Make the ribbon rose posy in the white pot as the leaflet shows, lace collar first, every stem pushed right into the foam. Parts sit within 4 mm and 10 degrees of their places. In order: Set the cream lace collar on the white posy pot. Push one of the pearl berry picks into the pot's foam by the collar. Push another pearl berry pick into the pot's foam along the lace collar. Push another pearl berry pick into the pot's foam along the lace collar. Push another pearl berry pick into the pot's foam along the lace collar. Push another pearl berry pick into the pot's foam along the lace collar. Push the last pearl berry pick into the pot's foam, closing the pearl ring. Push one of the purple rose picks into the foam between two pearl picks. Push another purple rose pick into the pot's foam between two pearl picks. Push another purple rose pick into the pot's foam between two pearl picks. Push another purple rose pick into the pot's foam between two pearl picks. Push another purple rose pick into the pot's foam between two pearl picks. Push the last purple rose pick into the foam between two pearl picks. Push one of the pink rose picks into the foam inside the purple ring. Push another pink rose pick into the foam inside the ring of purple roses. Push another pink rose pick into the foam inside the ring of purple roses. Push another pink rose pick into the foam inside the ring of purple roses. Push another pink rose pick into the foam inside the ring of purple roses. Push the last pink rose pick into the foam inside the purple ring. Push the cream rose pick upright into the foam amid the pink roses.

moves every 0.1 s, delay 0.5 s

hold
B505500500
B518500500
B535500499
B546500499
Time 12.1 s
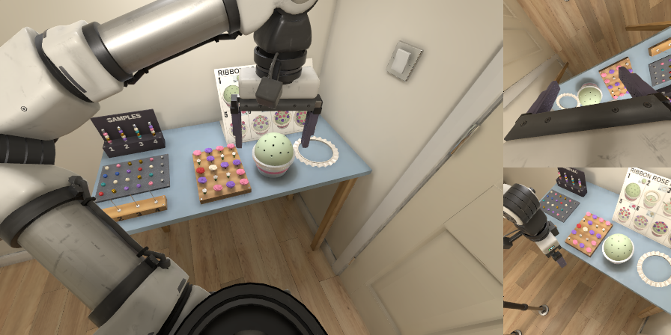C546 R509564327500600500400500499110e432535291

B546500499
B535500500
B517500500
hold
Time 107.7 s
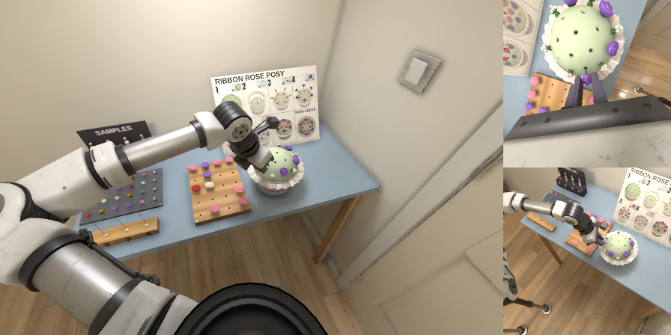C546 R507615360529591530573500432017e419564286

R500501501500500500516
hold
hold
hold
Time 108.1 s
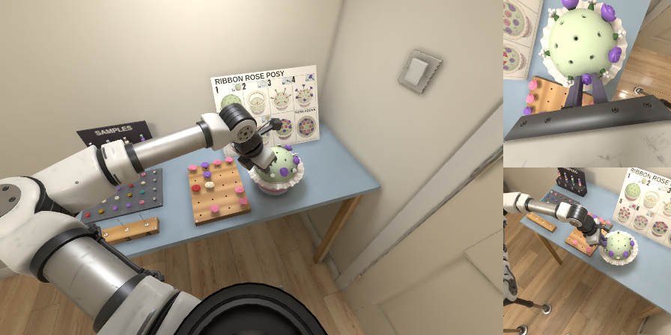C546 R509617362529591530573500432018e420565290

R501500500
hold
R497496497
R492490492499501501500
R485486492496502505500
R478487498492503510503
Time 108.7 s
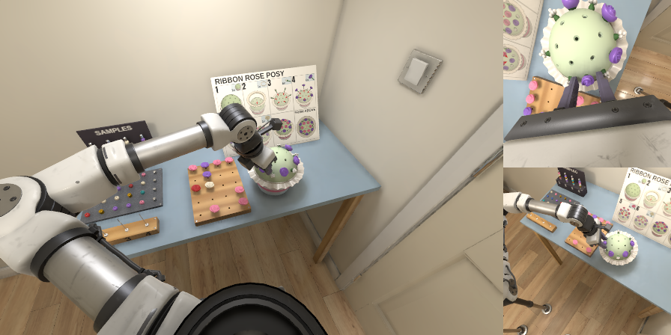C546 R509618362529591530573500432033e420565290

R473494506489504513500
R470503512488505514500
R466511516488505515500
R464516520488505515500
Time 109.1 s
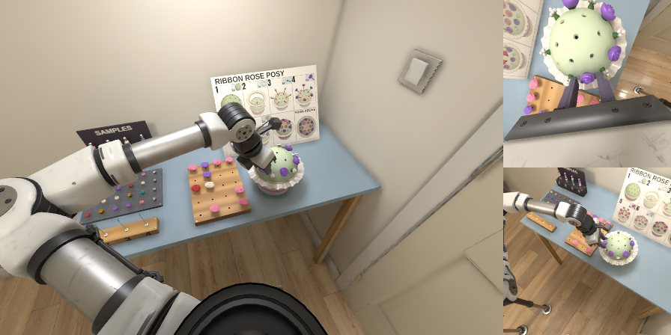C546 R508617361529591530573500432033e420564288

R462518522488505515500
R462520523488505515500
R461520523489505516500
R461520523489505516500
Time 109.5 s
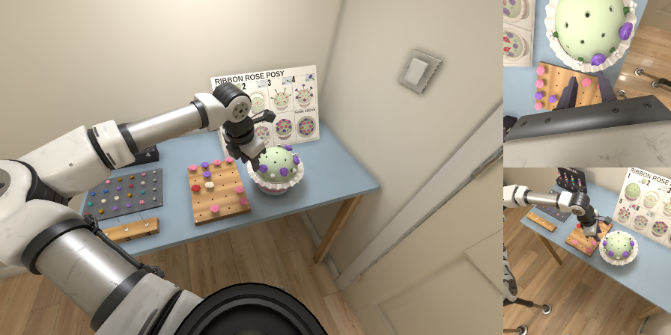C546 R499613361517597518570501428036e423557291

R461520523489505516500
R461520523488505515500
R463518522489504514500
R466515519490504513500
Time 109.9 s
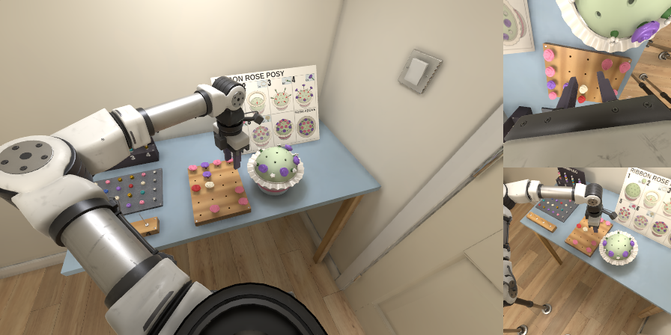C546 R485619369498600501564502423036e430555301

R475511514493503510500
R487506507497502506500
R496503503
hold
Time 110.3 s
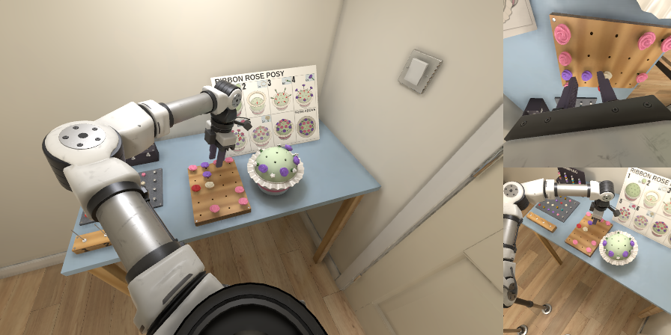C546 R469627378476596485558502418036e439557312

hold
hold
R500500500
R500501500
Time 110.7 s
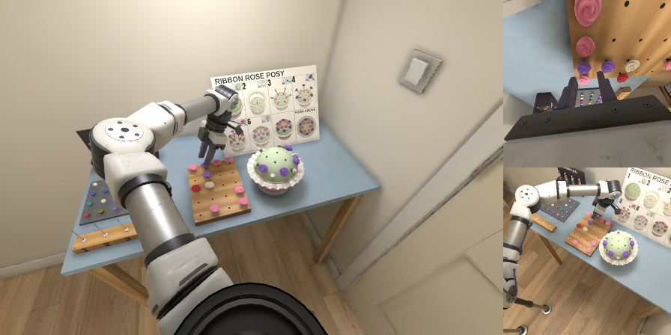C546 R457633385461588474554499416036e446561319

R500507500
R501514500500500499500
R501516500
R500513500
R500508500
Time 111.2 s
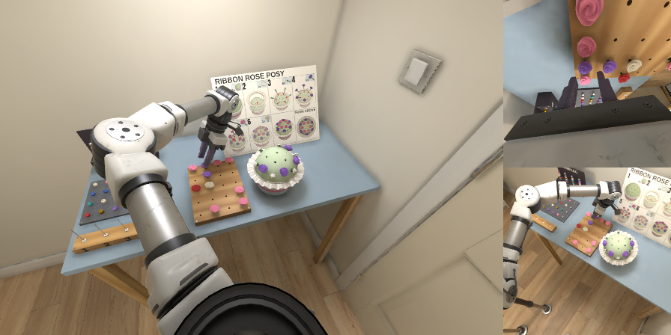C546 R457633385460588475553500415036e446561319

hold
hold
R500500500500500500497
hold
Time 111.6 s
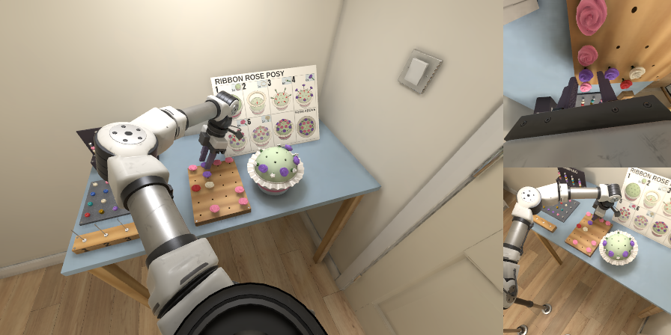C546 R457638385461589475553500415036e446563320

hold
hold
R500499500500500500497
hold
R500500500500500500497
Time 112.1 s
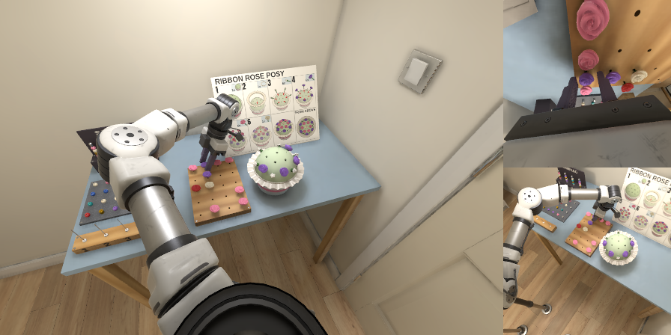C546 R457639385461589475553500415036e446564320

hold
R500501500500500500497
hold
hold
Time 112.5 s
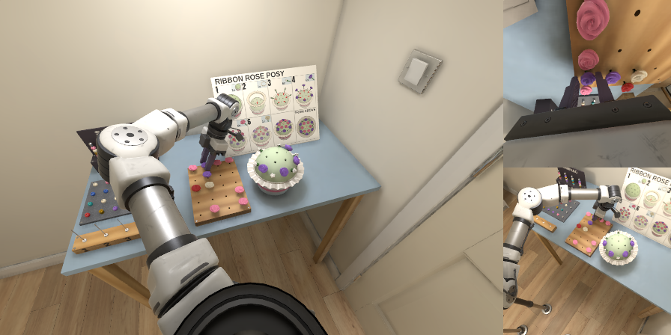C546 R457639385461589475553500415030e446564320

R500500500500500500497
hold
hold
R500500500500500500497
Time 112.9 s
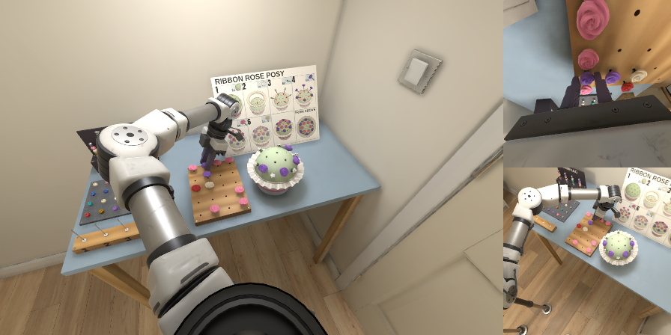C546 R457639386461589475553500415026e446564320

hold
R500496500
R500488500500500500497
R503481499500501497500
R510480498500503493500
R516480498500506488497
R521481497500507485500
